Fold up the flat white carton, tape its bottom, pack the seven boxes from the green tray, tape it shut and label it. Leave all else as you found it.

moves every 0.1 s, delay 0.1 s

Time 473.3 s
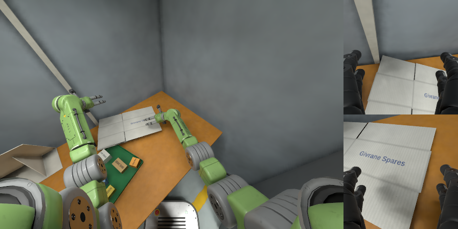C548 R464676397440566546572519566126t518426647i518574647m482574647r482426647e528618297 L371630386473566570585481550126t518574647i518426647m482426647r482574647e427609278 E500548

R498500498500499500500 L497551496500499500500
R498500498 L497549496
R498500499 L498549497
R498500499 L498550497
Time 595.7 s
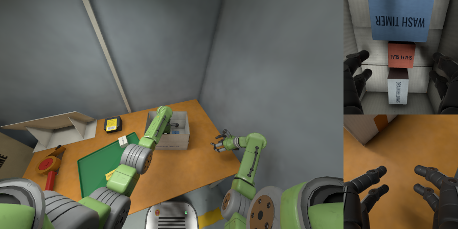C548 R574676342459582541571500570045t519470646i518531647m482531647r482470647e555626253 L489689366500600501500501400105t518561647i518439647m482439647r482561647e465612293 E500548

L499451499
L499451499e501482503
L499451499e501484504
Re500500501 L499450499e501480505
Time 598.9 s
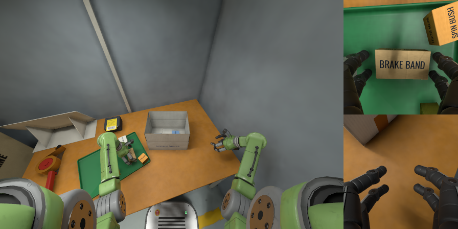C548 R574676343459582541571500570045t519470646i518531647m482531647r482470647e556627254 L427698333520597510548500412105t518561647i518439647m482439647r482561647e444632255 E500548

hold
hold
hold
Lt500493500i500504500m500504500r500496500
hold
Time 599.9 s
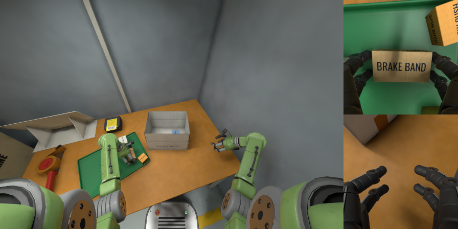C548 R574676343459582541571500570045t519470646i518531647m482531647r482470647e555627254 L426699333519598511548500412093t518555647i518445647m482442646r482558646e443632256 E500548

Lt500498500i500504500m500506501
Lt500498500i500504500
Lt500498500i500504500m500505500r500494500
Lt500502500i500499500m500505500
Lm500505500r500494500
Li500499500m500506501r500493501
hold
Lm500506501
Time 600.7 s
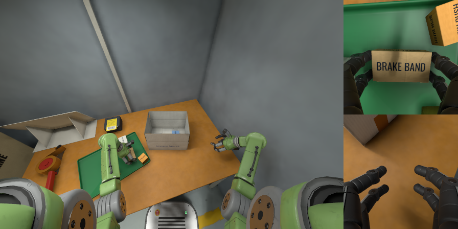C548 R574676343459582541571500570045t519470646i518531647m482531647r482470647e555627254 L426699334519598511548500412091t518555647i518448647m482447646r482553646e443632256 E500548

Lm500505500r500499500
hold
Lt500495500i500504500r500495500
Lt500490500i500511500m500511500r500487500
Lt500486500i500518500m500518500r500480500
Lt500488500i500518500m500519500r500479500
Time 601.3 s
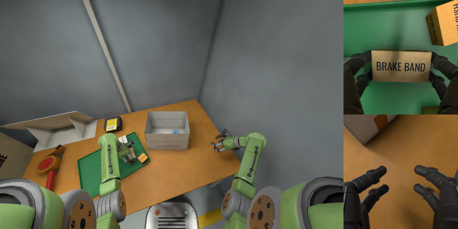C548 R574676343459582541571500570045t519470646i518531647m482531647r482470647e555627254 L426699333519598511548500412087t518552647i518449647m482449646r482552646e443632256 E500548

Li500518499m500519500
Lr500481500
hold
Lm500517500
hold
L500499498
L500495498500501499500
L500481498
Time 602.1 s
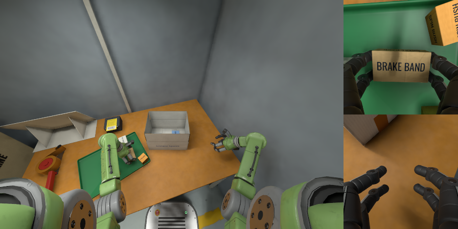C548 R574676343459582541571500570045t519470646i518531647m482531647r482470647e556627254 L426699333519598510548500412084t518551647i518451647m482451647r482550646e443632255 E500548

L500461499
L501446506500504499500
L504439518499511499500
L506437530498516498500
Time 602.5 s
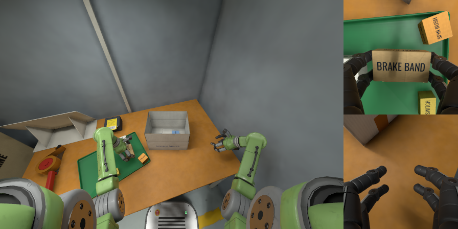C548 R574676343459582541571500570045t519470646i518531647m482531647r482470647e556627254 L427682335521597510544500410084t518551647i518451647m482451647r482550646e443628256 E500548

L507438536498517498500
L512441538499516498500
L521444536499515499500
L533448532500513499500e503467538
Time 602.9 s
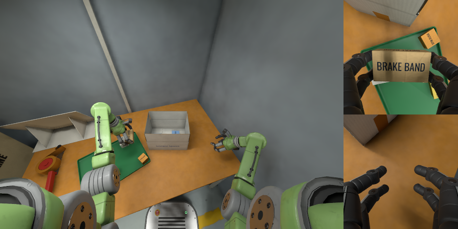C548 R574676343460582541571500570045t519470646i518531647m482531647r482470647e556627253 L432658349524597502522497402084t518551647i518451647m482451647r482550646e439613273 E500548

L544453528501509500500
L552461524501506501500
L559467521502503501500
L563475517502502501500
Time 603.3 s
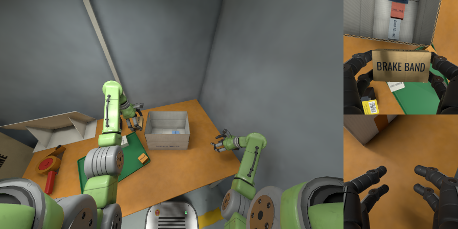C548 R574676342460582541571500570045t519470646i518531647m482531647r482470647e555627253 L450640361523597500509497400084t518551647i518451647m482451647r482550646e443600286 E500548

L566481514501502500500
L567487510501502500500e527492514
Re501501501 L568493506501502500500e529498513
L569500503501503500500
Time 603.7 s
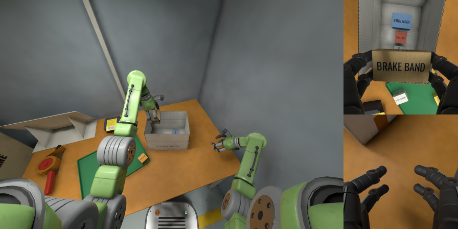C548 R574675342460582541571500570045t519470646i518531647m482531647r482470647e555626253 L478633366522598500506499400084t518551647i518451647m482451647r482550646e453593292 E500548

L569504502501504499500
L556520501501504499500
L533543500501504499500
L513557499501503499500
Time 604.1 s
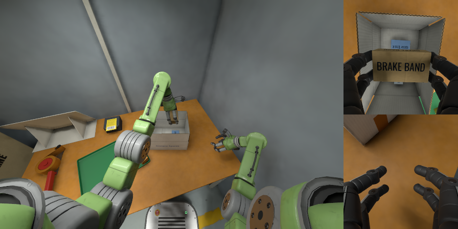C548 R574675342459582541571500570045t519470646i518531647m482531647r482470647e555626253 L502635367522598499502499400084t518551647i518451647m482451647r482550646e465594296 E500548

L501557499
L497553499
L497551499
L498551498
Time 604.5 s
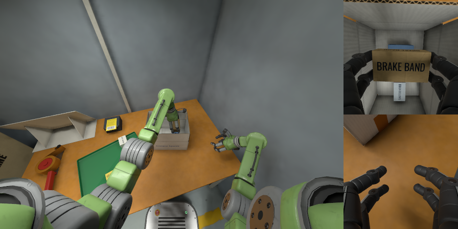C548 R574675342459582541571500570045t519470646i518531647m482531647r482470647e555626253 L506661367522597499499499400084t518551647i518451647m482451647r482550646e467606295 E500548

L498551499
L497545499
L496534499
L496522499
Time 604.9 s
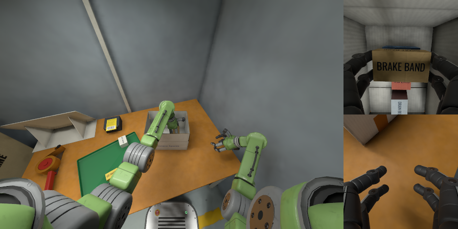C548 R574675342459582541571500570045t519470646i518531647m482531647r482470647e555626253 L506680367522597499499499400084t518551647i518451647m482451647r482550646e467614295 E500548

L497512499
L498505499
hold
L499500499
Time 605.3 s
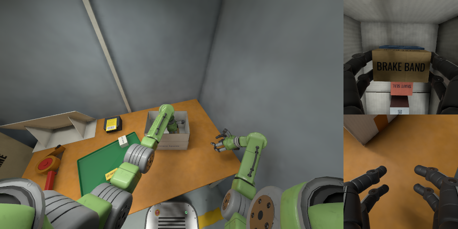C548 R574675342459582541571500570045t519470646i518531647m482531647r482470647e555626253 L506685367523597499499500400084t518551647i518451647m482451647r482550646e466616295 E500548

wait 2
Lt500494500i500508500m500508500r500491500
Lt500499500i500500501m500500501r500500501
Lt500501500i500499500m500499500r500501500
Lt500502500i500499500m500499500r500501500
Lt500502500i500499500m500499500r500502500
Lt500503500i500498500m500498500r500502500
Lt500506500i500493500m500493500r500507500
Lt500505500m500494500r500505500
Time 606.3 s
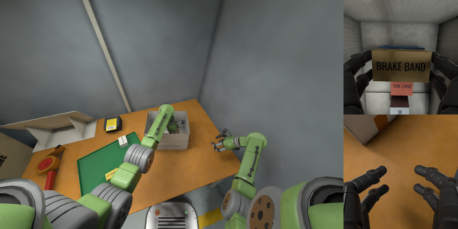C548 R574675342459582541571500570045t519470646i518531647m482531647r482470647e555626253 L506685367523597500499500400090t518554647i518448647m482448647r482554647e466616295 E500548

Lt500503500
hold
hold
Lt500499500
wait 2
Re500499501 L499496499e500503500
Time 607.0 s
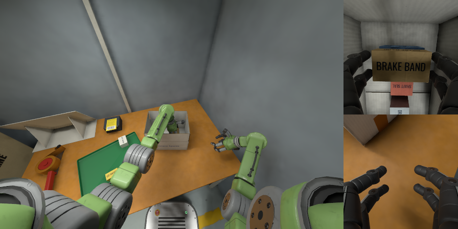C548 R574675342459582541571500570045t519470646i518531647m482531647r482470647e555626253 L506685367523597500499500400100t518558647i518442647m482442647r482558647e466616295 E500548

L499489499
L499479499
L499467499
L499459499
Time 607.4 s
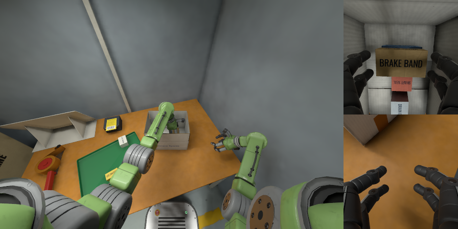C548 R574675342459582541571500570045t519470646i518531647m482531647r482470647e555626253 L506679367523597500499500400100t518558647i518442647m482442647r482558647e466616294 E500548

L500456499
L499457499
L499457499
L499455499
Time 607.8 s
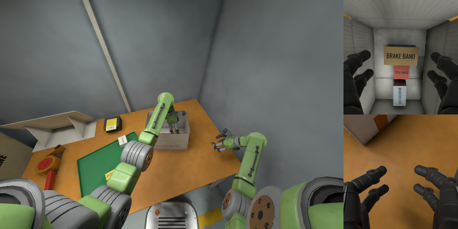C548 R574675342459582541571500570045t519470646i518531647m482531647r482470647e555626253 L506661367523597500499500400100t518558647i518442647m482442647r482558647e466609294 E500548

L499450499e502476505
L497452495503508499500e500482501
L493459488508521498500e495493492
L487472476513531497500
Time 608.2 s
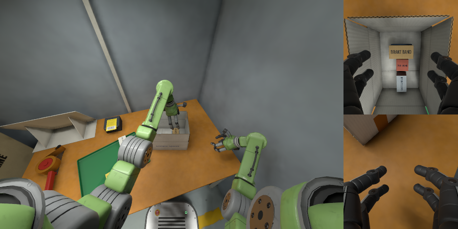C548 R574675342459582541571500570045t519470646i518531647m482531647r482470647e555626253 L505644367523597501495502400100t518558647i518442647m482442647r482558647e466601295 E500548

L480483465518533495500
L474492456521534495500
L467501451521537496500
L462512452520540498500
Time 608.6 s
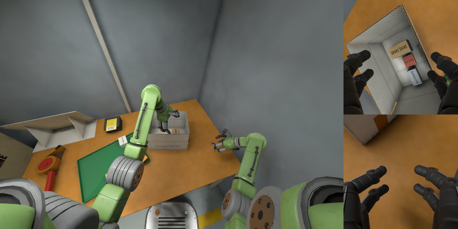C548 R574676342459582541571500570045t519470646i518531647m482531647r482470647e555626253 L497636352533593515449531420100t518558647i518442647m482442647r482558647e459610279 E500548

L458525458518542502500
L460531466515539504500
Re500499500 L470526478509529504500e492521480
L480520486505520504500
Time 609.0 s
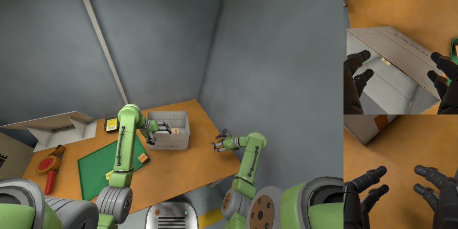C548 R574676343459582541571500570045t519470646i518531647m482531647r482470647e556626254 L481645337541590517416544468100t518558647i518442647m482442647r482558647e450623259 E500548

L485516490503515504500
L485515490503514503500
L485515490503514503500
L480519489504517504500
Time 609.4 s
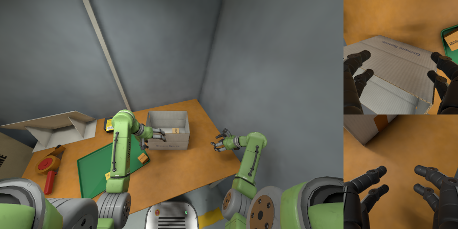C548 R574675343459582541571500570045t519470646i518531647m482531647r482470647e555625254 L474651333540591513409541491100t518558647i518442647m482442647r482558647e449627255 E500548

L469530485506525508500
L459541483506531513500e498512488
L455546487502529522500
Re500503500 L459541493499527527500e501507501
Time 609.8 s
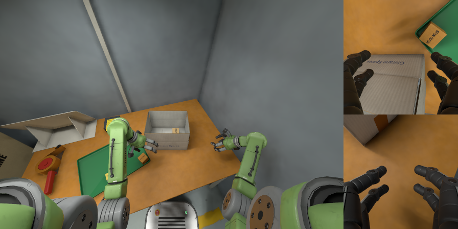C548 R574675343459582541571500570045t519470646i518531647m482531647r482470647e555625254 L463662328533594508408531522100t518558647i518442647m482442647r482558647e448631251 E500548

L473526498499532525500
L487513499500533518500e502501503
L496504500500521510500e502500501
Le501499499
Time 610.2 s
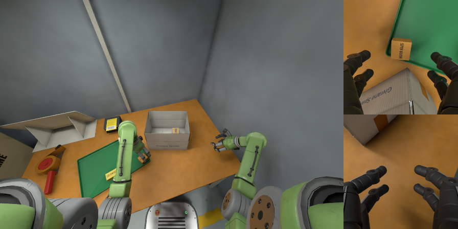C548 R574675343459582541571500570045t519470646i518531647m482531647r482470647e556626254 L450675326503600500421503561100t518558647i518442647m482442647r482558647e449634252 E500548

hold
L500499499501500500500
hold
L499500500500500500500
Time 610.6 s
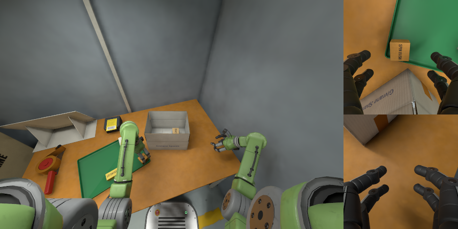C548 R574676343459582541571500570045t519470646i518531647m482531647r482470647e555626254 L450676326500600500425500566100t518558647i518442647m482442647r482558647e449634252 E500548

hold
L500499499
hold
hold
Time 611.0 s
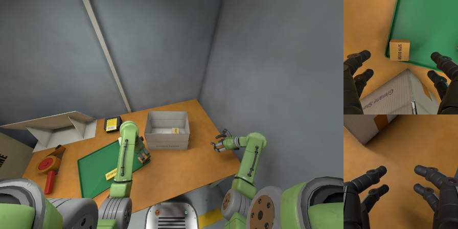C548 R574676343459582541571500570045t519470646i518531647m482531647r482470647e555626254 L450676326500600500425500566100t518558647i518442647m482442647r482558647e449634252 E500548

L499505499t500497500i500503500m500503500r500496500
L500510499t500491500i500509500m500509500r500491500
L500513500t500489500i500511500m500511500r500488500
L500512500t500491500i500511500m500511500r500488500
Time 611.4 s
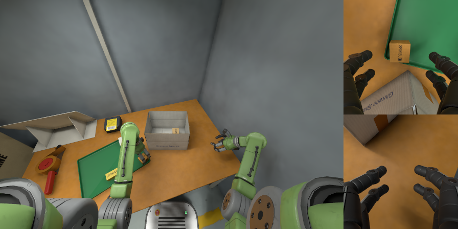C548 R574676343459582541571500570045t519470646i518531647m482531647r482470647e555626254 L450678326500600500425500566090t518552647i518447647m482447647r482553647e449635252 E500548

L500512499t500495500i500510500m500510500r500495500
L500512499t500496500i500504500m500505500r500495500
L500512499t500496500i500505500m500504500r500496500
L500512499t500503500i500504500m500504500r500495500
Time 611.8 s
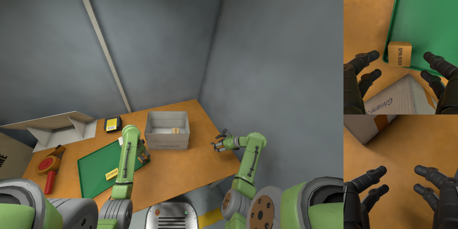C548 R574676343459582541571500570045t519470646i518531647m482531647r482470647e555626254 L450684326500600500425500566072t518545647i518456647m482457647r482544647e449637251 E500548

L500512499t500498500i500512499m500512499r500488499
L499512499t500500499i500501500m500501500r500499500
L499512499t500493499i500505499m500505499r500495499
L500513499t500497500i500495500m500495500r500505500
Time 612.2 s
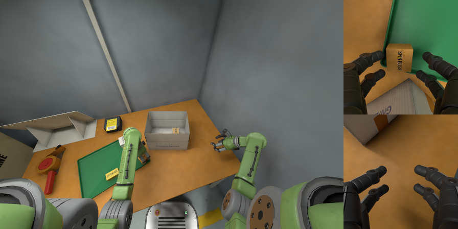C548 R574676343459582541571500570045t519470646i518531647m482531647r482470647e555626254 L450689326500600500425500566064t518543646i518463647m482463647r482537646e449639251 E500548

L500515499
L500516499
L500510499
L500503499
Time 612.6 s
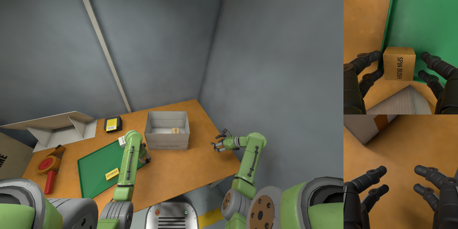C548 R574676343459582541571500570045t519470646i518531647m482531647r482470647e555626254 L450695326500600500425500566065t518541647i518460646m482460646r482541646e449641250 E500548

hold
hold
Lt500495500i500505500m500505500r500495500
hold
Lt500495500i500505500m500505500r500495500
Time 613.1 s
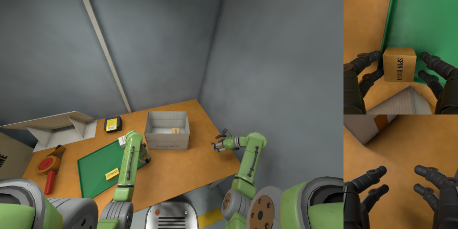C548 R574676343459582541571500570045t519470646i518531647m482531647r482470647e555626254 L450696326500600500425500566061t518538647i518461646m482461646r482539646e449641250 E500548

Lt500495500i500505500m500505500r500495500
Lt500495500i500505500m500505500r500495500
Lt500495500i500505500m500505500r500495500
Lt500495500i500505500m500505500r500495500
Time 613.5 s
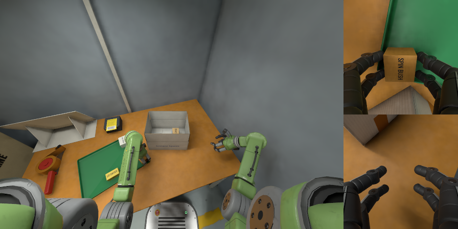C548 R574676343459582541571500570045t519470646i518531647m482531647r482470647e555626254 L450696326500600500425500566050t518532647i518467647m482467647r482534646e449641250 E500548

Lt500499500i500501500m500505500r500496500
Lt500498500i500503500m500503500r500498500
Lt500493498i500510498m500509498r500492498
Lt500488497i500516496m500515496r500485497
Lt500487497i500518496m500518496r500483496
Lt500488497i500517496m500517496
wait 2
L499500500
L499497500
L500493500
